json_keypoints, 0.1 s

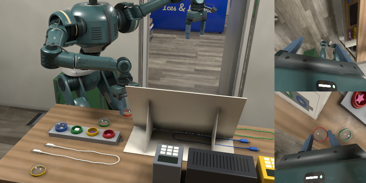R 518 -195 839, 15 -3 -99, -19 -98 1, 50. L 500 290 1095, 0 0 -100, 0 -100 0, 110. Base. Camera 1387 -964 1492, -65 62 -43, 69 73 1
{"right": {"points": [500.8, -191.1, 957.8, 525.0, -161.1, 839.0, 511.8, -229.4, 839.4]}, "left": {"points": [499.8, 289.9, 1215.4, 499.9, 224.9, 1095.4, 499.7, 354.9, 1095.4]}, "base": [0.0, 0.0, 0.000]}

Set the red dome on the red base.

{"right": {"points": [511.5, -223.2, 996.0, 535.4, -194.3, 877.1, 522.6, -260.5, 877.6]}, "left": {"points": [499.6, 290.0, 1214.9, 499.7, 225.1, 1094.9, 499.5, 355.1, 1094.9]}, "base": [0.2, 0.0, 0.000]}
